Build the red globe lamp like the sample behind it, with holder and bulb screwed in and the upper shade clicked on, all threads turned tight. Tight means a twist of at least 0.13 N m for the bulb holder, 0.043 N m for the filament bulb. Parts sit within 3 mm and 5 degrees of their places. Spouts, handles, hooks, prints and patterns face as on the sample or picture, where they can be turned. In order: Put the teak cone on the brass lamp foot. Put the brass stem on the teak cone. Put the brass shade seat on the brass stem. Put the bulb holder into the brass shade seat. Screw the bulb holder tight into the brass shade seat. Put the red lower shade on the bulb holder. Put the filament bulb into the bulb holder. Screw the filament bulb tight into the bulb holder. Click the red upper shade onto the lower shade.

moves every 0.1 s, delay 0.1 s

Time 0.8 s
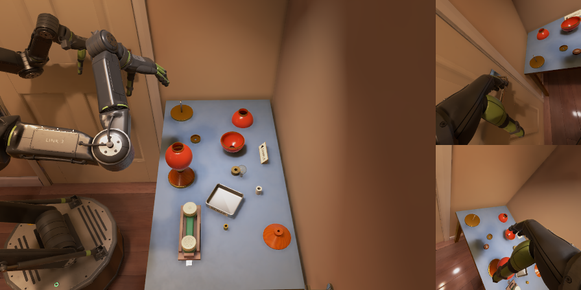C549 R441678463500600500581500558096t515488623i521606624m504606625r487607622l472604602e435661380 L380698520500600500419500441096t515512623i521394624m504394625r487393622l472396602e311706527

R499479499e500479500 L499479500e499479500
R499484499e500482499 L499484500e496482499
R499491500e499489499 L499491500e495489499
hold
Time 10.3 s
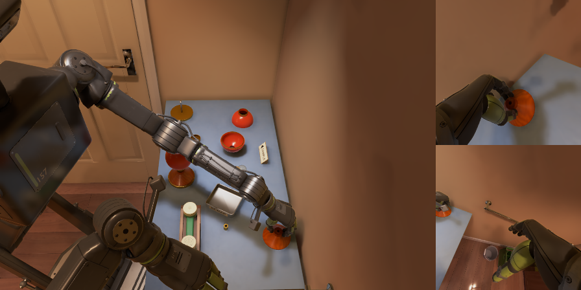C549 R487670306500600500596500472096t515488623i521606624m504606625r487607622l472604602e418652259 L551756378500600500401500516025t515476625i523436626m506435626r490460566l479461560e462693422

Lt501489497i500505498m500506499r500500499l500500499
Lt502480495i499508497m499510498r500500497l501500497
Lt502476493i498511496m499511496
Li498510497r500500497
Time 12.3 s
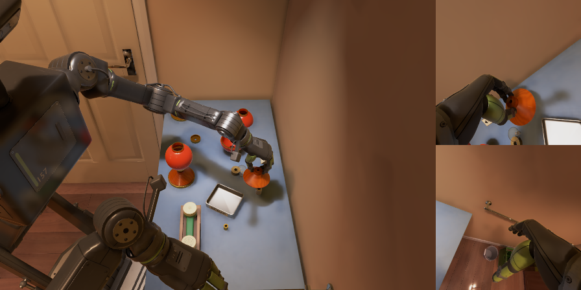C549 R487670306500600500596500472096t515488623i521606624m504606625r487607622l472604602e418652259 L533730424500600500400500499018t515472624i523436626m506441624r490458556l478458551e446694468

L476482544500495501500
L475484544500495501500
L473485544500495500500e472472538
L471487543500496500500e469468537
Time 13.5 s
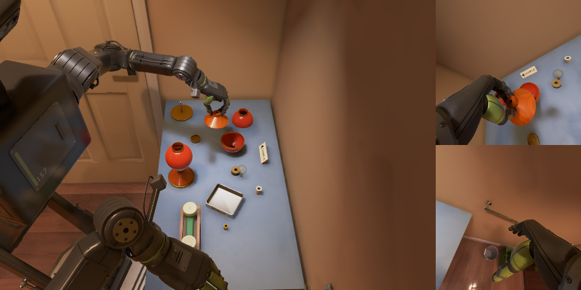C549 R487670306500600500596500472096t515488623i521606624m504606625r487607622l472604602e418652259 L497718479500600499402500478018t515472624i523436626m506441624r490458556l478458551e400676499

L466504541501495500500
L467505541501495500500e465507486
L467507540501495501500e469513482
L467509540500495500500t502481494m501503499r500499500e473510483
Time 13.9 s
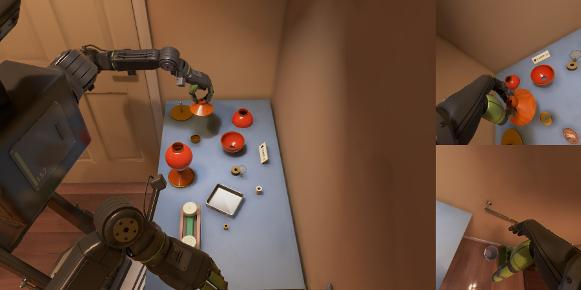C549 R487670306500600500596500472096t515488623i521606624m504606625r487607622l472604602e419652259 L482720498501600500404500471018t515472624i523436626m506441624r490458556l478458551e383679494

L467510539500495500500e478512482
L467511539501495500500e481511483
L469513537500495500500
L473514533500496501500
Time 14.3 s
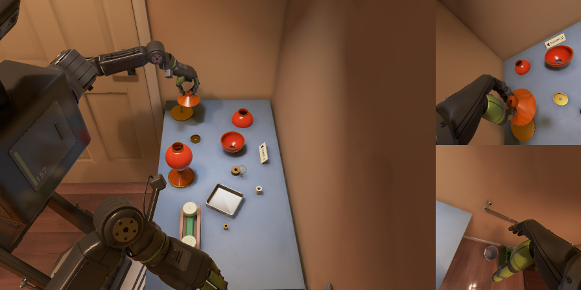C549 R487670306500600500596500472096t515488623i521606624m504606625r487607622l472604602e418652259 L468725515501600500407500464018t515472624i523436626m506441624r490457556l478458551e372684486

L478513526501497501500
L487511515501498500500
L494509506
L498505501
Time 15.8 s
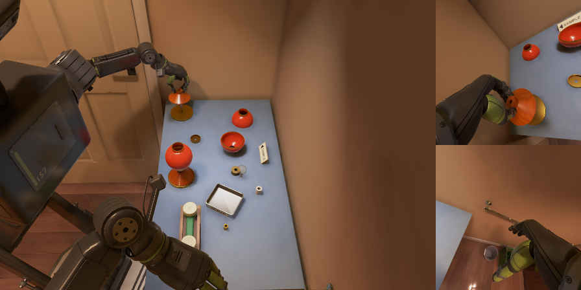C549 R487670306500600500596500472096t515488623i521606624m504606625r487607622l472604602e418652259 L459733527500600500408500460018t515472624i524436626m506441624r490457556l478458551e368685484

L502499496505500498500
L502500495506500498500
L500502497504500499500
L500503499
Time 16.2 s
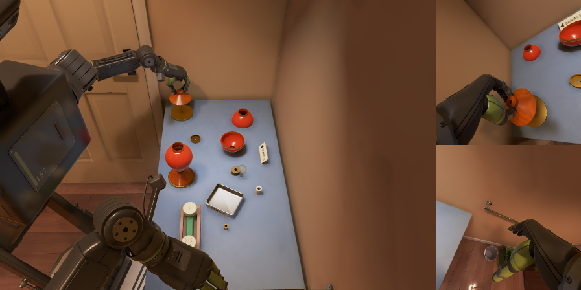C549 R487670306500600500596500472096t515488623i521606624m504606625r487607622l472604602e418652259 L459734526502600506409504460018t515472624i524436625m506441624r490457556l478458551e367686482

L499504499t504481494
L499504499
L499503500
L500502500
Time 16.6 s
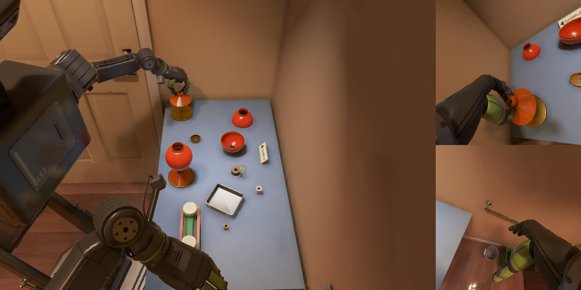C549 R487670306500600500596500472096t515488623i521606624m504606625r487607622l472604602e418652259 L459736526502600507409505460018t515472624i524436626m507441624r490457556l478458551e367687481

L500502499
L499502499
L499502499
L499501499
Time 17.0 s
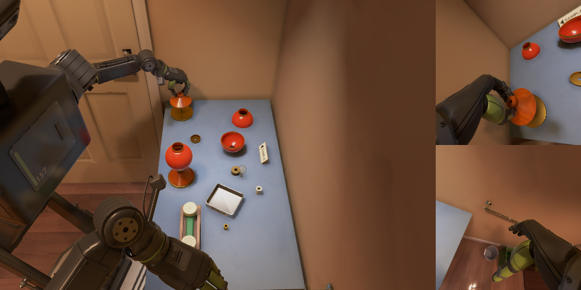C549 R487670306500600500596500472096t515488623i521606624m504606625r487607622l472604602e418652259 L459738526502600507409505460018t516472624i524436626m507441624r490457556l478458551e368688481

hold
hold
L499506499
L499512499
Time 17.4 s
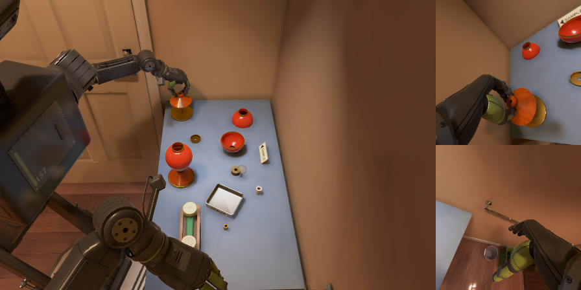C549 R487670306500600500596500472096t515488623i521606624m504606625r487607622l472604602e418652259 L459738526502600507409505460018t516472624i524436625m506441624r490457556l478458551e368688481

L499521499
L498531500t502479494i499511497m499505499
L497540500
L496549501t502484496i499507498m500501500l500500501
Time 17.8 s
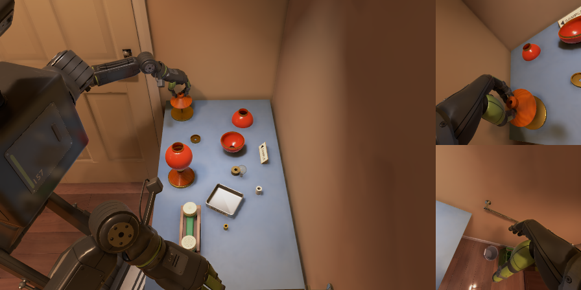C549 R486670304501600500596499472096t515488623i521606624m504606625r487607622l472604602e418652259 L460738525505599509409508460019t514475624i524438625m506443622r490457556l478458551e369689480

L503504505499500501500t502489498i499503499m501497502r500500501
Lt502488499i499502500m501495504r500501503l501501503
hold
Lr500501503l501501503
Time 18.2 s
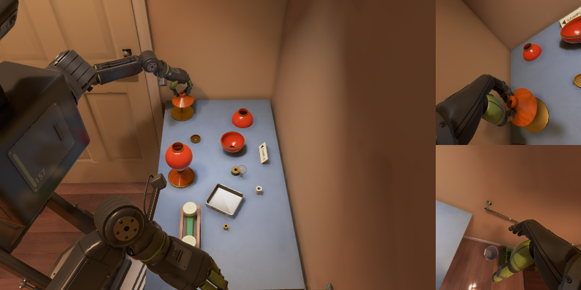C549 R488670307500600499596500472096t515488623i521606624m504606625r487607622l472604602e420652260 L462738527504600508408507460022t513476624i524437625m506440624r490458558l478459552e370689481

Lr500501502
L498503498r500501502l500501502
L499502499
L499501500
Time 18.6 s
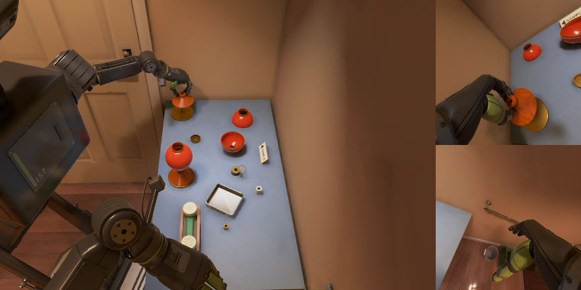C549 R487670306500600500596500472096t515488623i521606624m504606625r487607622l472604602e418652259 L461738526504600509408507460021t513473624i524435626m506439624r490459561l478460555e369689481

L499500500
hold
L499499499
hold
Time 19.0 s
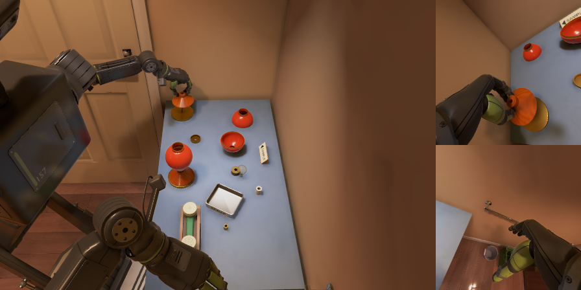C549 R487670306500600500596500472096t515488623i521606624m504606625r487607622l472604602e418652259 L461738527504600508408507460020t513473624i524435626m506440624r490459561l478460556e369689481

L498499499
L497499499t502491498i499509498m500503499
L496499499
L495499499t502490497i499510497m500503499r500499499l501499499
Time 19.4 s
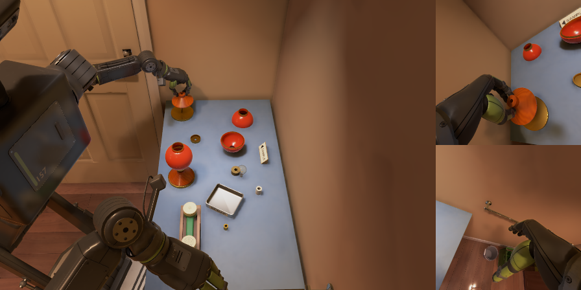C549 R487670306500600500596500472096t515488623i521606624m504606625r487607622l472604602e418652259 L461738527504600508409507460018t514471624i524435626m506441624r490459561l478460556e368689481

L496500499t502489497i498511497m500503499r500499498
L497500500t502488497i498512497l500499498
Lt502487497m500503500
Lt502486496i498514496m499503499r500500498
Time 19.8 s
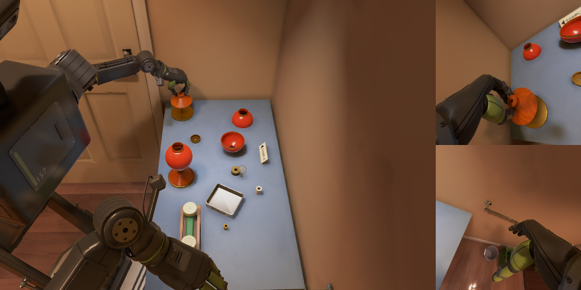C549 R487670306500600500596500472096t515488623i521606624m504606625r487607622l472604602e418652259 L459738526505600508409507460016t513470624i524435626m506444623r490458560l478459554e367688480

hold
L499500499t503484495i497515495r500499498l501500499
Lt504483495m500503499
L499500500t504486497i497514496m500502500r500499498l500499498
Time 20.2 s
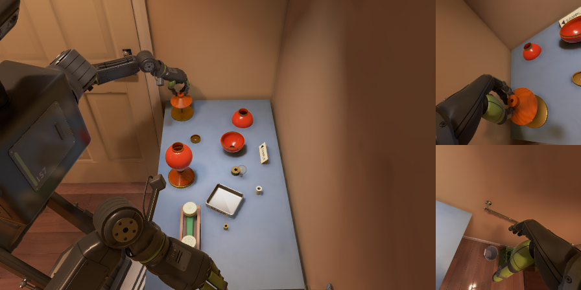C549 R487670306500600500596500472096t515488623i521606624m504606625r487607622l472604602e418652259 L459738526505600508409507460013t512468623i525436626m505446622r490458558l478459553e367688480

L498500501500500501500t504488497i498513496m501500500
L498500501499500502500t504490498m500499501
L499500501t504491498i498513497m500498501
Lt504492498i497512497
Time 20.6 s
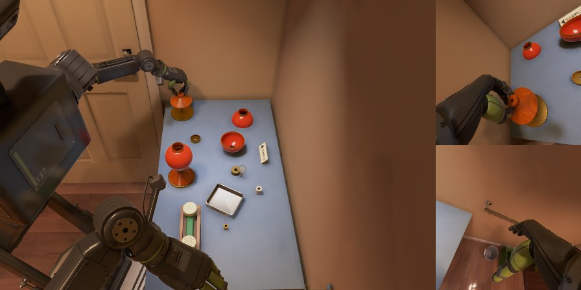C549 R487670306500600500596500472096t515488623i521606624m504606625r487607622l472604602e418652259 L459738527503600507408506460012t512468624i525435626m506446623r490457556l478458551e367688481

L499501500t504493498
hold
L499502499
L499503500
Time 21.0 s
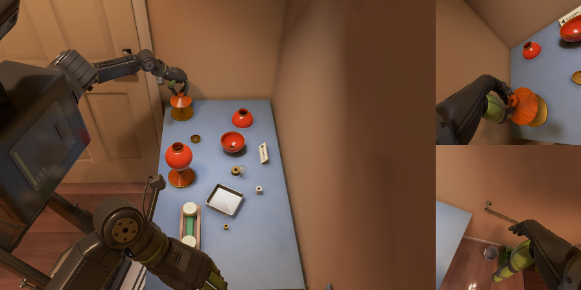C549 R487670306500600500596500472096t515488623i521606624m504606625r487607622l472604602e418652259 L459738527503600507408506460014t513469624i524436627m506445623r490457556l478458551e368688481

L500499500500500500500
L499499500
L499499500
hold
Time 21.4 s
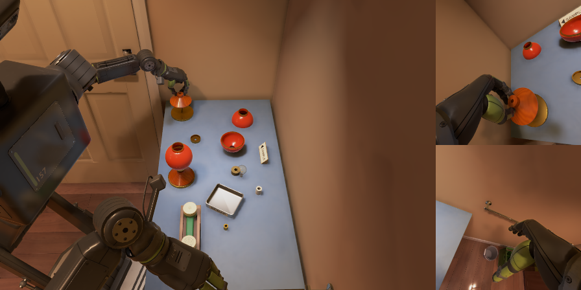C549 R487670306500600500596500472096t515488623i521606624m504606625r487607622l472604602e418652259 L459738527503600507408506460014t513470624i524436627m506445623r490457556l478458551e367688481

hold
hold
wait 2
L500498500
Lt503492498
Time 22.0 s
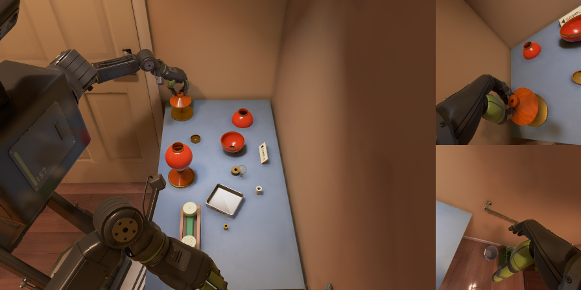C549 R487670306500600500596500472096t515488623i521606624m504606625r487607622l472604602e418652259 L459738527503600507408506460014t513470624i524437627m506445623r490457556l478458551e367688481

hold
L500499500
hold
hold
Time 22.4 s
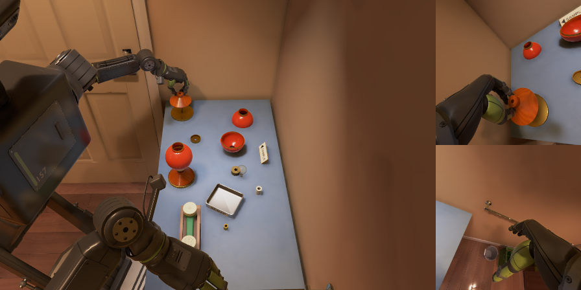C549 R487670306500600500596500472096t515488623i521606624m504606625r487607622l472604602e418652259 L459738527503600507408506460014t513471624i524437627m506445623r490457556l478458551e367688481

L500500499
hold
L500501499
L500502500
L500499499
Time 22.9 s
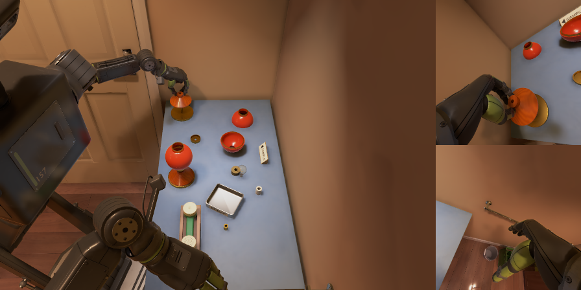C549 R487670306500600500596500472096t515488623i521606624m504606625r487607622l472604602e418652259 L459738527503600507408506460015t513471624i524437626m506445623r490457556l478458551e368688481

L500496499
hold
hold
hold
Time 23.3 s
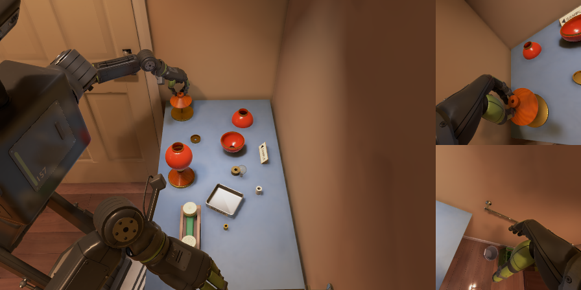C549 R487670306500600500596500472096t515488623i521606624m504606625r487607622l472604602e418652259 L459738527503600507408506460015t513471624i524437626m506445623r490457556l478458551e368688481

hold
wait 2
L500500500
hold
L499501499
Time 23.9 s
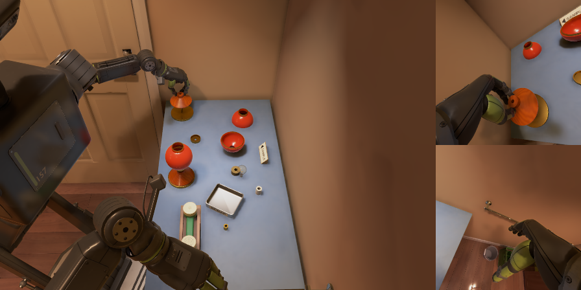C549 R487670306500600500596500472096t515488623i521606624m504606625r487607622l472604602e418652259 L459738528503600507408506460015t513471624i524437626m506445623r490457556l478458551e368688481

L499502499
L499503499
L500504499
L500504499
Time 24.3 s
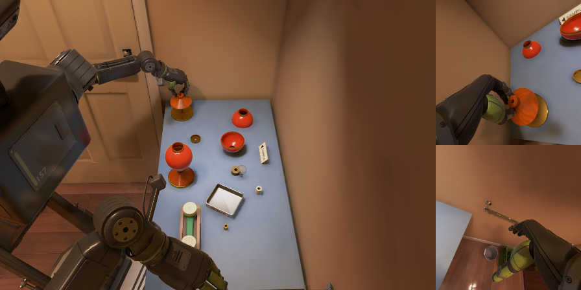C549 R487670306500600500596500472096t515488623i521606624m504606625r487607622l472604602e418652259 L459740528503600507408506460015t513471624i524437626m506445623r490457556l478458551e368688481

L499504499
L499504499
L500504499
L500504499
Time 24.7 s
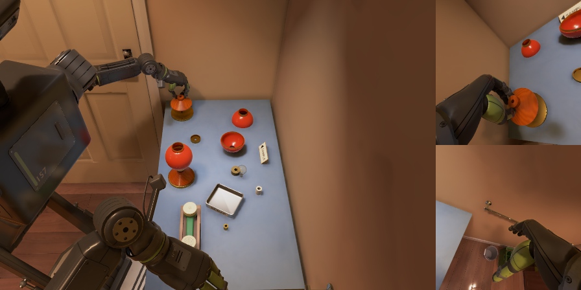C549 R487670306500600500596500472096t515488623i521606624m504606625r487607622l472604602e418652259 L459743527503600507408506460015t513471624i524437626m506445623r490457556l478458551e368689480

L499504499
L499504499
L500504499
L499504500
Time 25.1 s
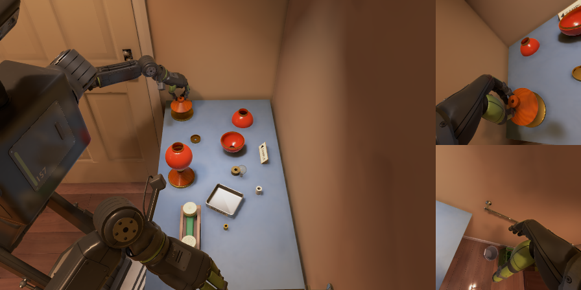C549 R487670306500600500596500472096t515488623i521606624m504606625r487607622l472604602e418652259 L459745527503600507408506460015t513471624i524437626m506445623r490457556l478458551e369690480

L499504500
L500504499
L500504499t501491498
L499504499
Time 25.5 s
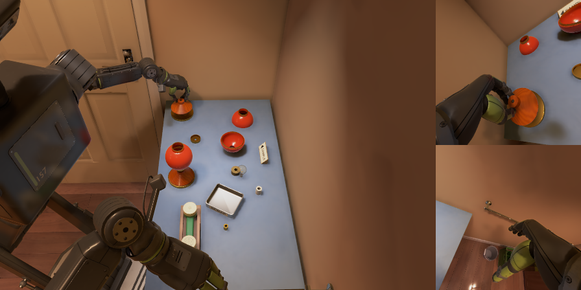C549 R487670306500600500596500472096t515488623i521606624m504606625r487607622l472604602e418652259 L459748527503600507408506460015t514471624i524437626m506445623r490457556l478458551e369691479

L499504499
L499504499
L499504500
L499504500
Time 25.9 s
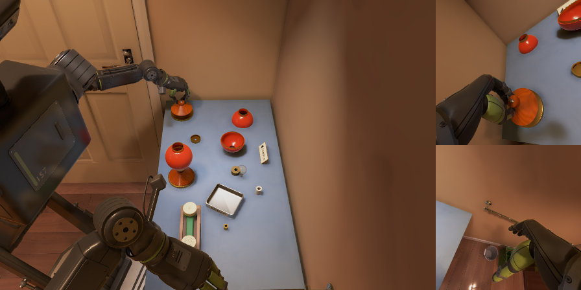C549 R487670306500600500596500472096t515488623i521606624m504606625r487607622l472604602e418652259 L459750527503600507408506460014t512470624i524437626m506445623r490457556l478458551e370692479

L499504499
L499504499
L499504499
L499504499
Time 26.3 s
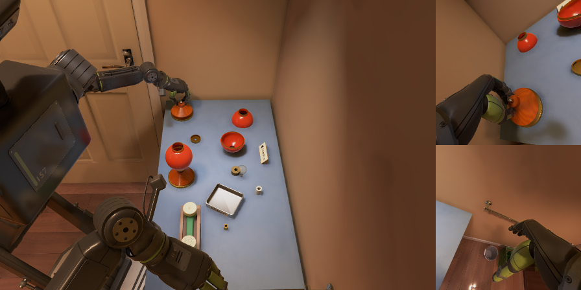C549 R487670306500600500596500472096t515488623i521606624m504606625r487607622l472604602e418652259 L459752527503600507408506460014t513470624i524437626m506445623r490457556l478458551e370692478

L500504499
L500504499
L499504500
L499504500
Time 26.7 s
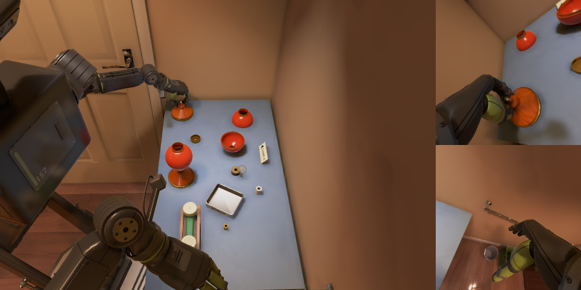C549 R487670306500600500596500472096t515488623i521606624m504606625r487607622l472604602e418652259 L459755527503600507408506460014t512470624i524437626m506445623r490457556l478458551e371693478

L499498499
hold
Lt504492499
hold
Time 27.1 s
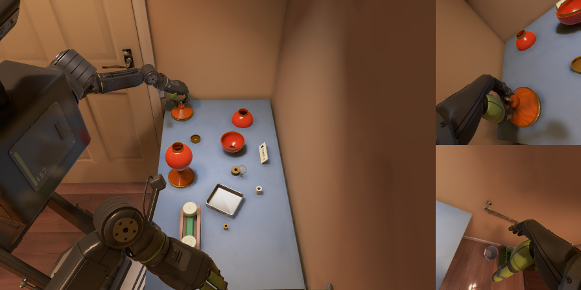C549 R487670306500600500596500472096t515488623i521606624m504606625r487607622l472604602e418652259 L459755527503600507408506460014t512470624i524437626m506445623r490457556l478458551e371693478

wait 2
L499500500t503494498i499508497
Lt501498499i500503499
L499499499t500501500i500499500m500499500
L500497499t500503500i499497500m500496500
L500492499t500505500i499495500m500494500
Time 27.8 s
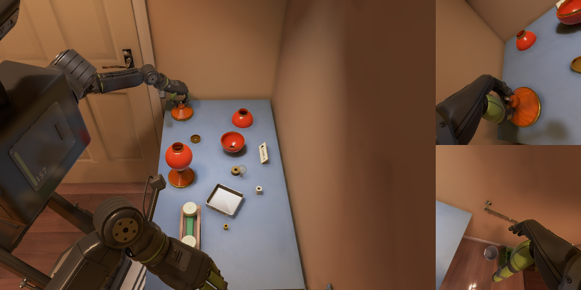C549 R487670306500600500596500472096t515488623i521606624m504606625r487607622l472604602e418652259 L459755527503600507408506460016t512471624i524436626m506445623r490457556l478458551e371693478

L500484499t502517500i500483499m500481502r500501502l501502502
L499477499t502514500i500485499m500480502r500502506l500501503
L500474498t502509500i500490499r500501504l501502506
L504479492m500492500r500501503
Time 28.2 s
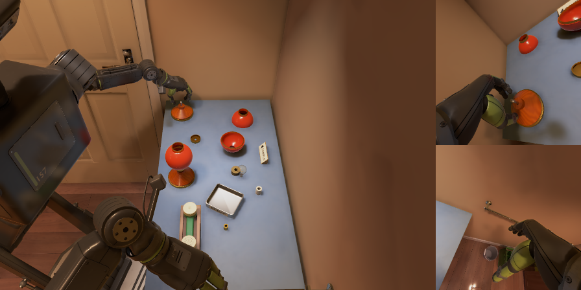C549 R487670306500600500596500472096t515488623i521606624m504606625r487607622l472604602e418652259 L459748527503600507408506460047t514485624i524421626m506426625r490459560l478460554e370691479

L509485483r500500502l500500503
L515489471l500500502
L520490460500501500500r500500502l500500502
L523491453r500500502
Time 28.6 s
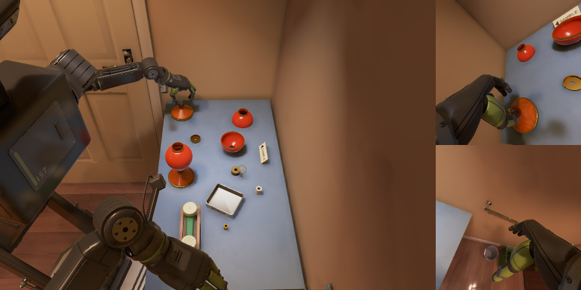C549 R487670306500600500596500472096t515488623i521606624m504606625r487607622l472604602e418652259 L464742518503600507408506460050t515486624i524420625m506421625r490459562l478460558e369692478

L524492450500501500500r500500502
L523494450499501500500r500500502
L521495450
L520495450499501500500
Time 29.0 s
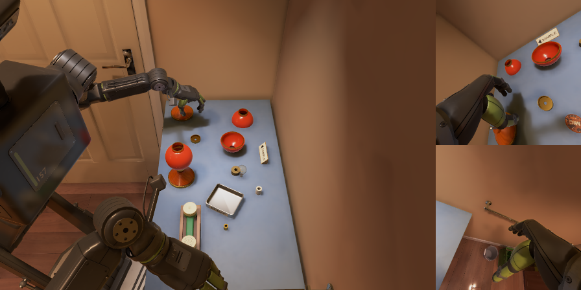C549 R487670306500600500596500472096t515488623i521606624m504606625r487607622l472604602e418652259 L474739497503600507408505462050t515486624i524420625m506421625r490459565l478461559e375699473

L520495449r500501501
L519496448499501500500
L518496449498501501500
L517497449
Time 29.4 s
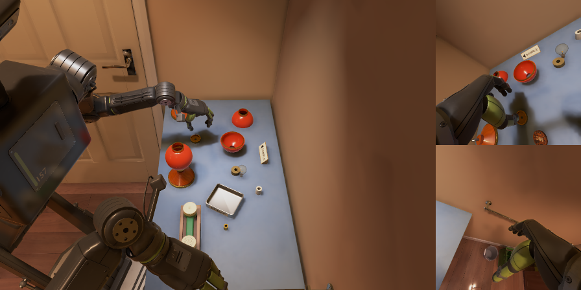C549 R487670306500600500596500472096t515488623i521606624m504606625r487607622l472604602e418652259 L483737475503600506407505463050t515486624i524420625m506421625r490460566l478461559e383707466

L516498449499501500500
L515499447499502500500
L514500447
L514501448499501500500
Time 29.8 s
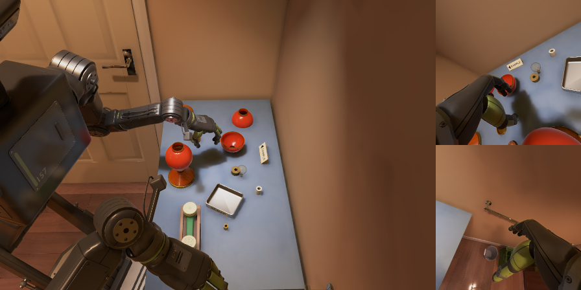C549 R487670306500600500596500472096t515488623i521606624m504606625r487607622l472604602e419652259 L491737452502600505407503465050t515486624i524420625m506421625r490460566l478461559e394714457

L513502448498501500500e522508476
L513504448e524504486
L512505449499501500500e525503487
L512506449499501500500e527502487
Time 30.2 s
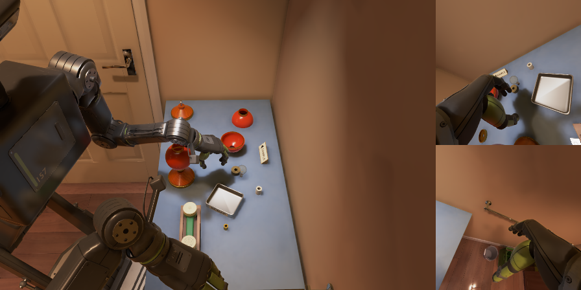C549 R487670306500600500596500472096t515488623i521606624m504606625r487607622l472604602e418652259 L497739429502600504406503465050t515486624i524420625m506421625r490460566l478461559e404717447

L512508448498501500500e529500488
L512510448498501500500e529498487
L511512449498502501500e531496488
L511515449e532495488
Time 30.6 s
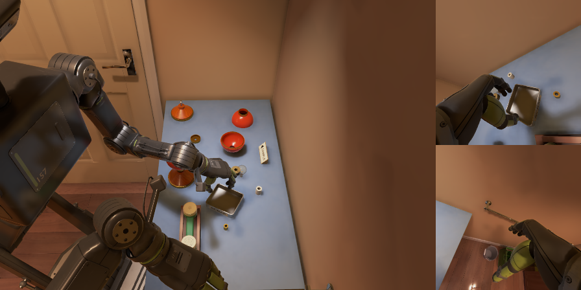C549 R487670306500600500596500472096t515488623i521606624m504606625r487607622l472604602e418652259 L503743406501600502406502467050t515486624i524420625m506421625r490460566l478461559e416718441

L510518454499501500500e530494486
L508521460e525494489
L506523470498501500500e521493493
L503521483e512496496
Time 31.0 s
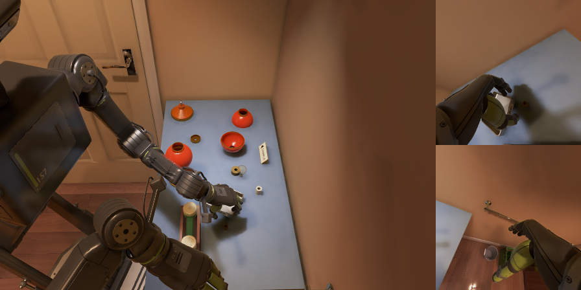C549 R487670306500600500596500472096t515488623i521606624m504606625r487607622l472604602e418652259 L507751387501600501405501468050t515486624i524420625m506421625r490460566l478461559e429715436

L501515493
L500507498
L499501501
hold
